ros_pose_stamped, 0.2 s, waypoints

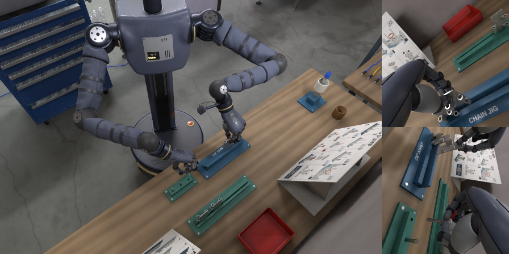R 603 27 101, 53 16 -84, -16 98 8, 0, tips 18 36 106, 19 53 108, 6 44 68, -10 41 60, -22 40 55. L 502 221 132, 5 2 -100, -90 -44 -6, 0, tips 14 -41 124, 23 -53 126, 6 -54 125, -10 -43 56, -22 -42 51. Camera 1023 -75 1051, -55 14 -82, 22 98 1
right_pose: {position: {x: 0.6030, y: 0.0272, z: 0.1013}, orientation: {x: -0.065, y: 0.956, z: 0.062, w: 0.280}}
right_gripper: {position: 0.0000}
right_thumb: {thumb_x: 0.0177, thumb_y: 0.0361, thumb_z: 0.1056}
right_index: {index_x: 0.0189, index_y: 0.0532, index_z: 0.1076}
right_middle: {middle_x: 0.0064, middle_y: 0.0438, middle_z: 0.0683}
right_ring: {ring_x: -0.0096, ring_y: 0.0413, ring_z: 0.0604}
right_little: {little_x: -0.0216, little_y: 0.0404, little_z: 0.0552}
left_pose: {position: {x: 0.5021, y: 0.2210, z: 0.1318}, orientation: {x: -0.849, y: 0.528, z: -0.016, w: 0.025}}
left_gripper: {position: 0.0000}
left_thumb: {thumb_x: 0.0144, thumb_y: -0.0412, thumb_z: 0.1242}
left_index: {index_x: 0.0234, index_y: -0.0535, index_z: 0.1256}
left_middle: {middle_x: 0.0061, middle_y: -0.0543, middle_z: 0.1249}
left_ring: {ring_x: -0.0101, ring_y: -0.0433, ring_z: 0.0557}
left_little: {little_x: -0.0220, little_y: -0.0423, little_z: 0.0510}

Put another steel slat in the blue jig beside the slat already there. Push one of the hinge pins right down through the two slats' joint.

right_pose: {position: {x: 0.6030, y: 0.0272, z: 0.1012}, orientation: {x: -0.065, y: 0.956, z: 0.062, w: 0.280}}
right_gripper: {position: 0.0001}
right_thumb: {thumb_x: 0.0176, thumb_y: 0.0374, thumb_z: 0.1050}
right_index: {index_x: 0.0189, index_y: 0.0522, index_z: 0.1069}
right_middle: {middle_x: 0.0063, middle_y: 0.0438, middle_z: 0.0683}
right_ring: {ring_x: -0.0097, ring_y: 0.0414, ring_z: 0.0602}
right_little: {little_x: -0.0213, little_y: 0.0404, little_z: 0.0552}
left_pose: {position: {x: 0.5029, y: 0.2216, z: 0.1186}, orientation: {x: -0.855, y: 0.518, z: -0.014, w: 0.023}}
left_thumb: {thumb_x: 0.0176, thumb_y: -0.0631, thumb_z: 0.1149}
left_index: {index_x: 0.0208, index_y: -0.0418, index_z: 0.1208}
left_middle: {middle_x: 0.0054, middle_y: -0.0452, middle_z: 0.1204}
left_ring: {ring_x: -0.0102, ring_y: -0.0436, ring_z: 0.0555}
left_little: {little_x: -0.0213, little_y: -0.0415, little_z: 0.0516}
